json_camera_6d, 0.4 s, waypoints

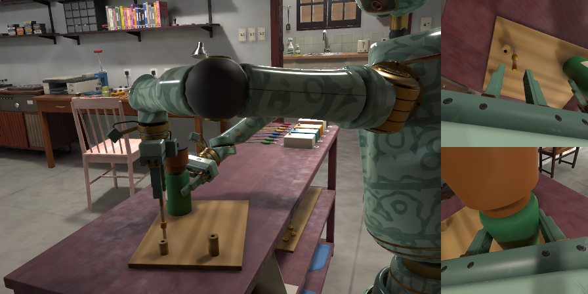R -123 113 1061, -63 54 -56, -72 -15 67, 69. L -136 95 860, 5 96 26, 3 -27 96, 32. Base. Camera 476, -5 -96 -27
{"right": {"position": [-0.123, 0.113, 1.061], "rotation": [-0.284, -0.826, -0.486, -0.724, -0.147, 0.674], "gripper": 0.069}, "left": {"position": [-0.136, 0.095, 0.860], "rotation": [-0.998, 0.036, 0.044, 0.033, -0.266, 0.963], "gripper": 0.032}, "base": [0.000, 0.000, 0.000]}

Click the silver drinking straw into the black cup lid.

{"right": {"position": [-0.123, 0.114, 1.062], "rotation": [-0.288, -0.828, -0.481, -0.722, -0.142, 0.677], "gripper": 0.064}, "left": {"position": [-0.133, 0.172, 0.882], "rotation": [-0.998, 0.041, 0.045, 0.033, -0.274, 0.961], "gripper": 0.032}, "base": [0.000, 0.000, 0.000]}
